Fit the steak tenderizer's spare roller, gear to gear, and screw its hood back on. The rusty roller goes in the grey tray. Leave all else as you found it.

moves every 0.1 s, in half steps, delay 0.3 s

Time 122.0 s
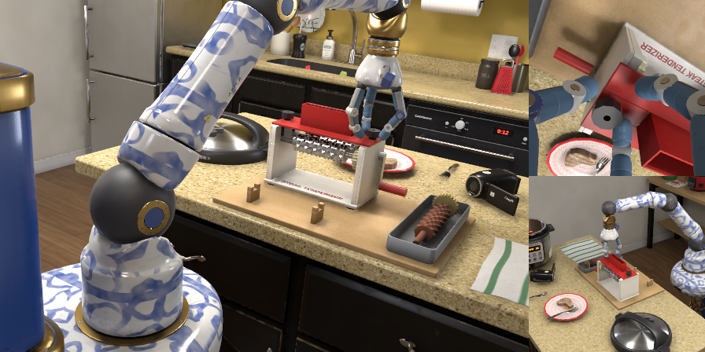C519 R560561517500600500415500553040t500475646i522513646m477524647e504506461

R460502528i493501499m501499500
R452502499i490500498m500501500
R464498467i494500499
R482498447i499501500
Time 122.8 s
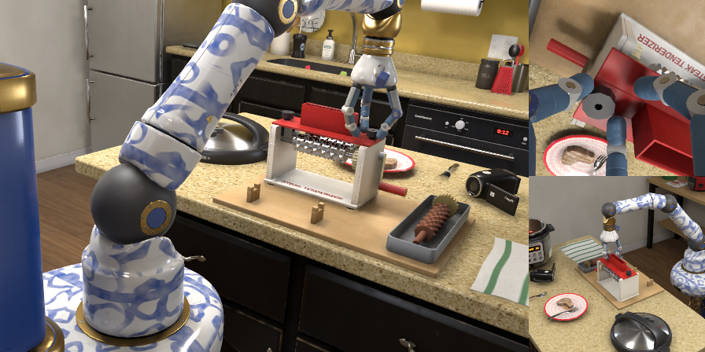C519 R556562518501600500415501553036t500473646i522513646m477513646e500502459

R518502545m503488499
R483500547m502496499
R459502526i493500499m500499500
R451502498i490499498m500501500
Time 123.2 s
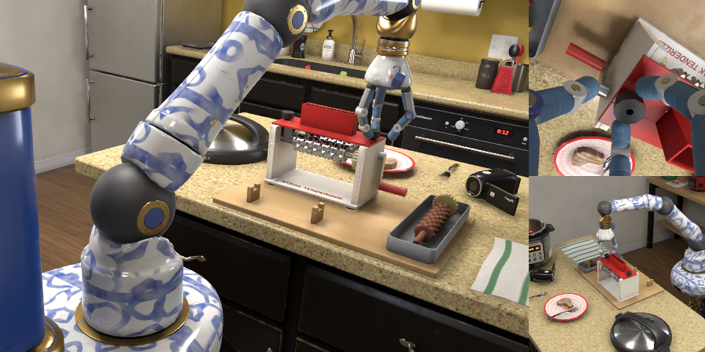C519 R565562521500600500415500553039t500474646i526514647m477514647e507511465

R463498466i494500499
R483498450i498501500
R513498458t500507498i500501500
R542500477t500503499m499501500
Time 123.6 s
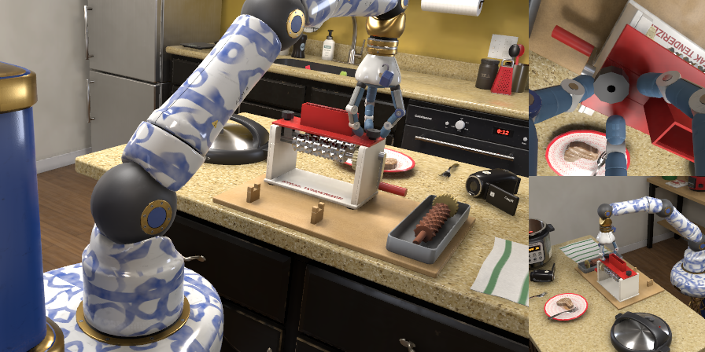C519 R558562523501600499415501553039t500468648i523512646m478512646e501505462

R550502507t500501500i501500500
R545502530m500490499
R516502544m502489499
R482500546m501496500
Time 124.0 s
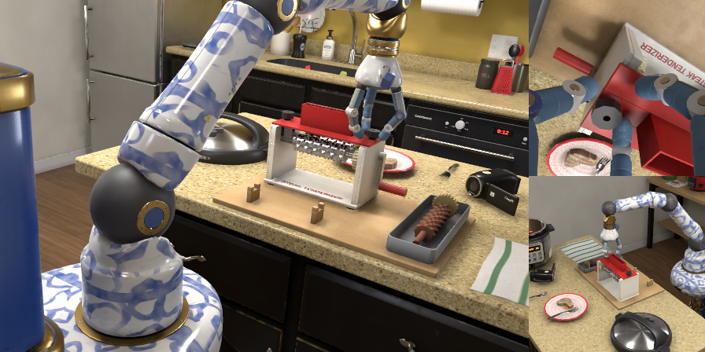C519 R560561517500600500415500553040t500475646i522513646m477524647e504506461

R458502527i493501499m501500500
R451502501i489503498m500501500
R464498467i494501499e458450465
R482498447i499500500e468458462
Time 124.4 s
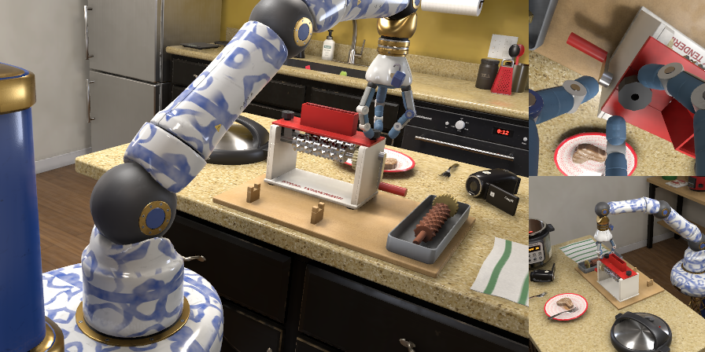C519 R562562525500600499415500553039t500475646i530512648m477512646e505510466

R513498456t500507498
R540500476t500503499
R550502507t500501500
R545502530t500499500
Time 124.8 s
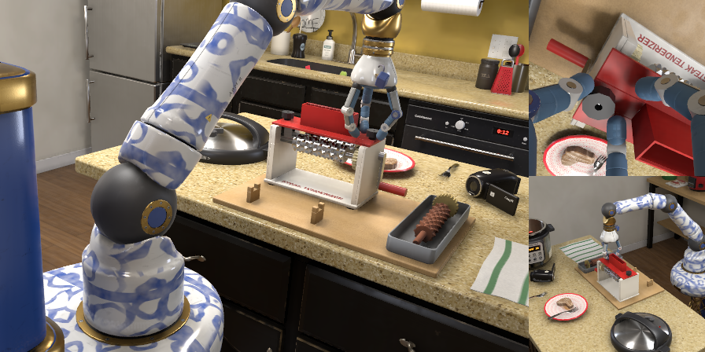C519 R556562518501600500415501553036t500473647i522513646m478513646e500502460

R518502545m502489499
R483502547
R458502527i493501499m501499500
R450502500i489503498m500501500
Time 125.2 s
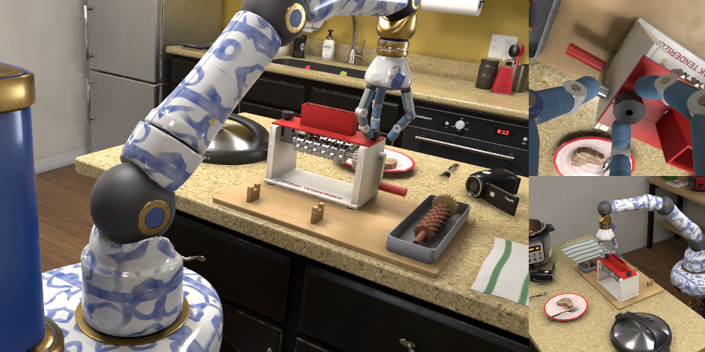C519 R565562520500600500415500553039t500475646i526513647m477514647e507511466

R463498466i494501499
R484498448t500505499i499500500
R513498458t500507498
R539500478t500503499
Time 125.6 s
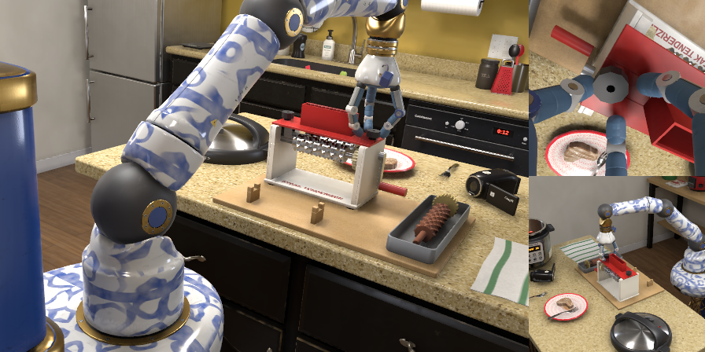C519 R558562523501600500415501553040t500467648i523513646m478512647e501505463

R548502508t500501500
R543502529m500491499
R517502540t500499501m501489499
R484500542m501496499
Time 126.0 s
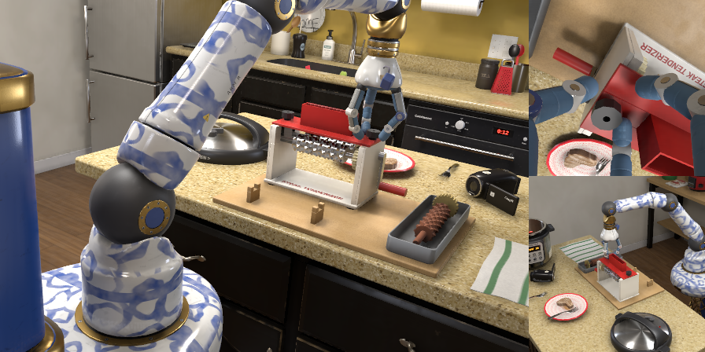C519 R560562517500600500415500553039t500475646i522513647m478523647e503505461

R462500525m500499500
R454502501i492501499
R466500468i495501499
R482500455t500504499i498500500
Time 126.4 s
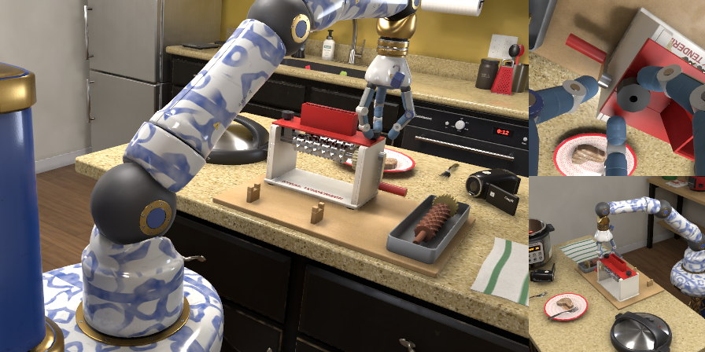C519 R562562524500600499415500553039t500474647i529512648m478512646e505510466

R508498481t500506498i500501500m500501500
R528498509
R523502516t500501500
R508502506t500499500
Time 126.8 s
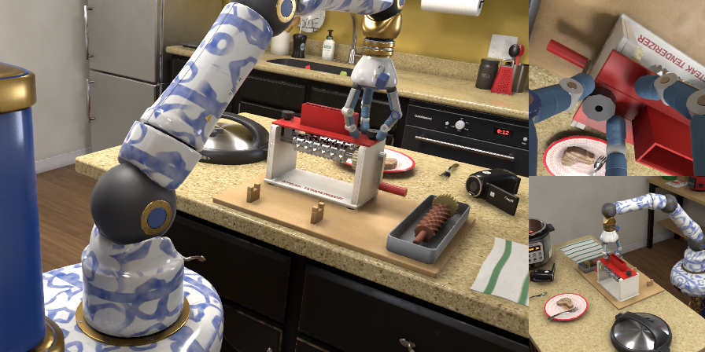C519 R556562519501600500415501553036t500473647i522513647m477512646e500503461

hold
hold
hold
hold
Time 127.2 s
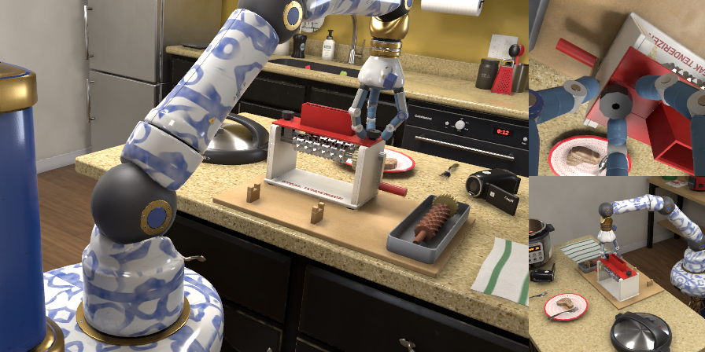C519 R560562521500600500415500553036t500474647i522513647m478513646e503506463

R519498501502500501500
R534496506
R521498523
R490498537i497498499
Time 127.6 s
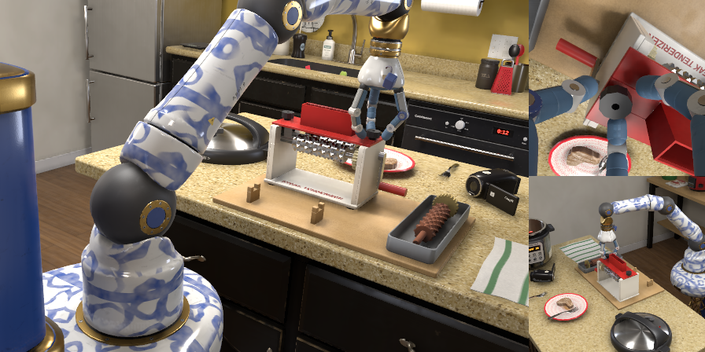C519 R560562521500600500415500553036t500474646i522513647m478513646e504507463

R465500524i492497498
R452502497i489498497
R462498463i495498499
R482498447t500504499i499500500
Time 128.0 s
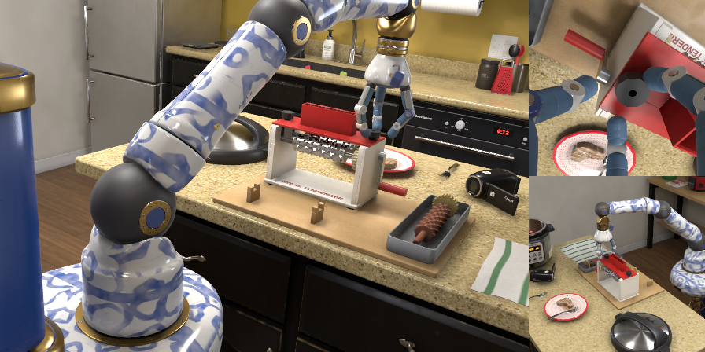C519 R562562525500600500415500553040t500474646i528514648m478513646e505511467

R513500456t500507498
R542500473t500504499i501500500
R550502507t500501500i501500500
R547500531m501490499
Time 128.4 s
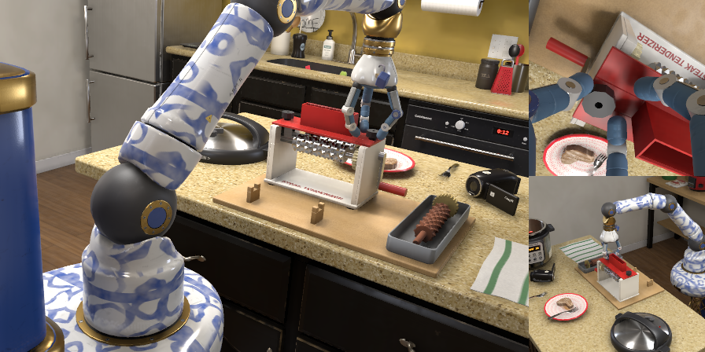C519 R556562518500600501415500553036t500473647i521513646m478513646e500502459

R517502547m503489499
R481500550m502496499
R457502529i492500499m500499500
R450502500i487503498m500501500
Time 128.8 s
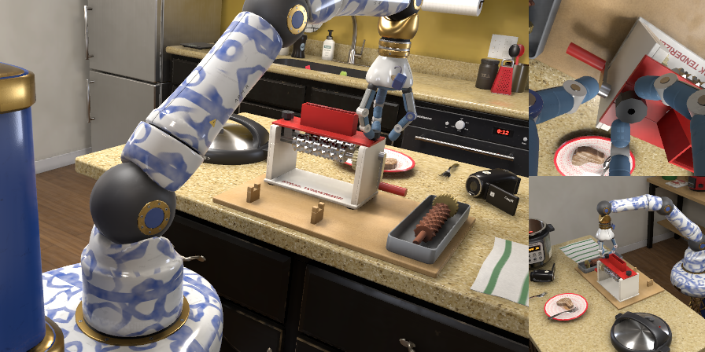C519 R565562521499600500415499553039t500475646i527513647m477514647e508511466

R466498465i493501499
R484498448i498501500
R512500457t500507498i501500500
R537500477t500503499
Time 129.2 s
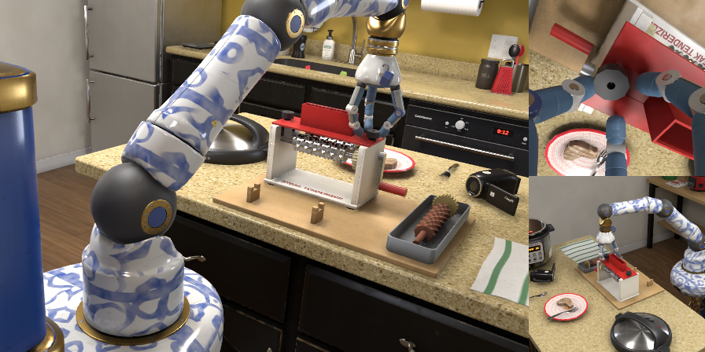C519 R558562524500600500415500553039t500468648i522513646m478512646e501505463

R548500508t500501500i501500500
R543500529t500499500m502493499
R516502542m503492498
R483502544m501496499
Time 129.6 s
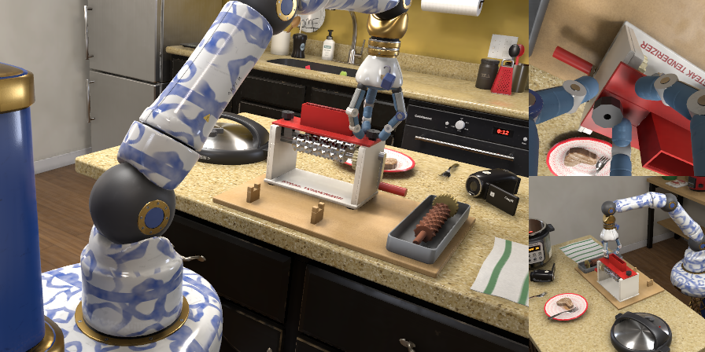C519 R562561518500600501415499553039t500475646i522513646m476521647e504506461

R462502525i493501499m499498500
R454502501i491500499m499500501
R466498468i494500499
R484498451i499500500
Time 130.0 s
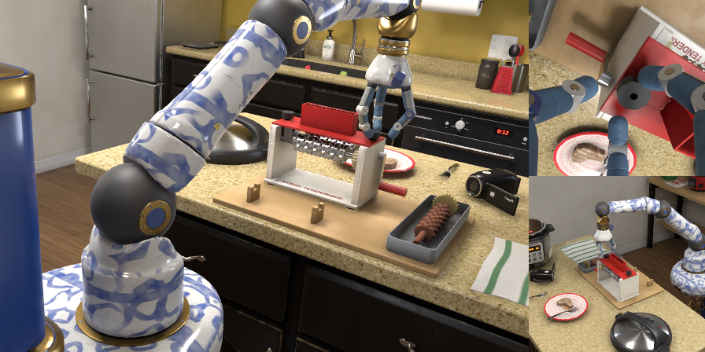C519 R562562524500600500415500553039t500474646i529512648m478513646e505510466

R512498460t500506499i500501500
R537498477
R546500507t500501500m501497499
R543500529m502491498
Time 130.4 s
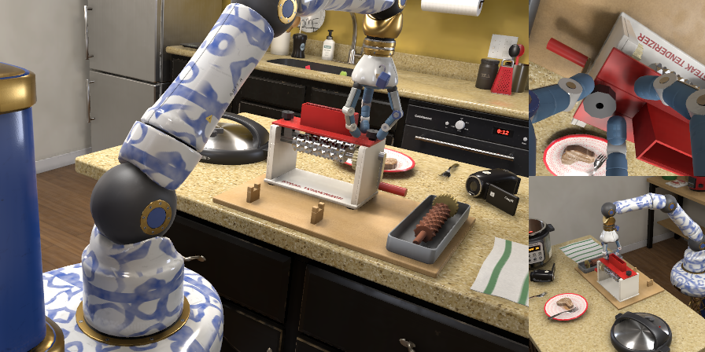C519 R557562518500600501415500553037t500473646i522512646m477514647e500503459

R517502543t500499500m503489498
R483502544m502496499
R462502525i494501499m500499500
R453502502i490505499m500501500
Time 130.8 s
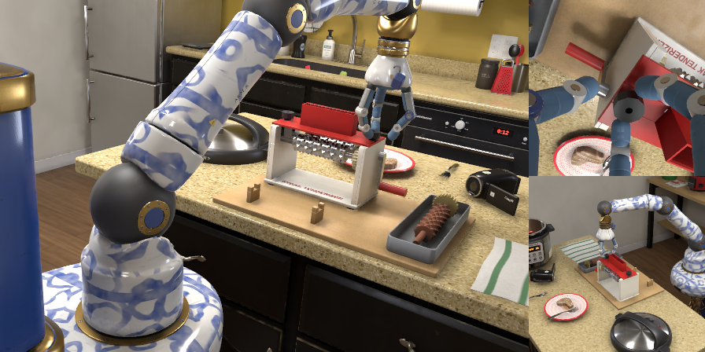C519 R565561521499600500415499553038t500475646i526513647m477514647e507511465

R465498470
R484498451t500504499i498501500
R510498456t500507498
R539500478i501500500
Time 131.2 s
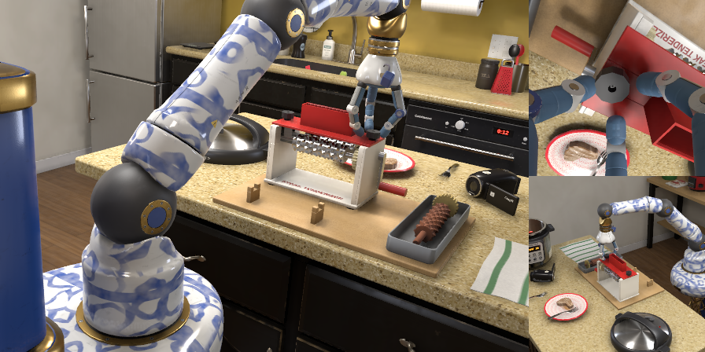C519 R558562524500600500415500553039t500468648i523513647m478512646e502505463

R548502508t500501500m501497500
R543502529t500499501m501493500
R518502541m501489499
R484500542m500495499
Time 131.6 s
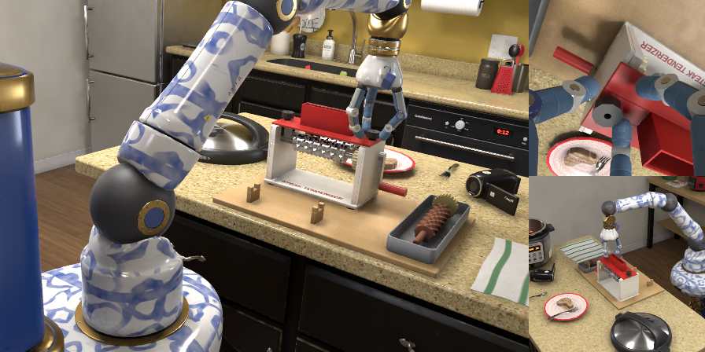C519 R560561517499600501415499553039t500475646i522513647m479524647e504506461

R461500527i493500499m499498500
R453502502i489503499
R466498468i494501499e461454469
R484498451t500504499i499501500e470462466
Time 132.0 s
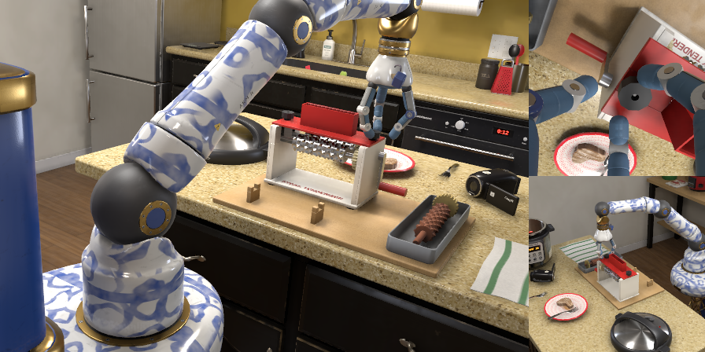C519 R562562524500600500415500553040t500474647i530511647m478513646e505510466

R510498459t500507498i501500500
R539500478t500502499
R548502508
R540500527500500500500m499490499
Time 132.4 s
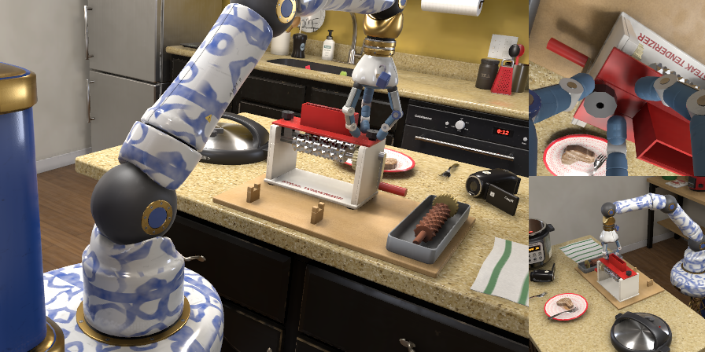C519 R557562518500600501415500553036t500473647i522513646m477513647e500503460

R509502523500486500500m500487499
R474502509500468500500m501496499
R473498504499454497500i497501500m501500500
R490498501498450499500m500501500
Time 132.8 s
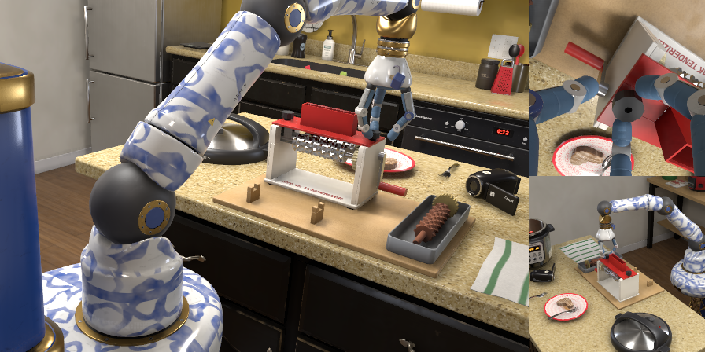C519 R564562520499600501413499549037t500474646i525512647m477513647e506509464

R500500500500466500500
hold
hold
hold
